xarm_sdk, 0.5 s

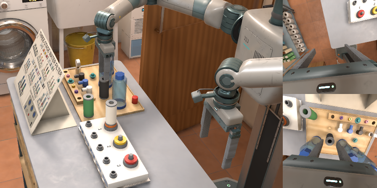R 598 -395 136, 0 0 -100, 6 -100 0, 56. L 468 352 307, 0 0 -100, 0 -100 0, 128. Base. Camera 1021 1113 1110, -31 -76 -57, -94 34 6
right.set_servo_cartesian([597.7, -395.4, 136.1, 179.8, 0.0, 3.2])
right.set_gripper_position(374)
left.set_servo_cartesian([467.5, 352.3, 306.8, 180.0, 0.1, 0.0])
left.set_gripper_position(850)
base.move(0.0, 0.0, 0.0)

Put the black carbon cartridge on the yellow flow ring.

right.set_servo_cartesian([596.9, -395.2, 97.5, 179.8, 0.0, 3.2])
left.set_servo_cartesian([467.7, 352.3, 306.7, 180.0, 0.0, 0.0])
base.move(0.0, -0.1, 0.0)
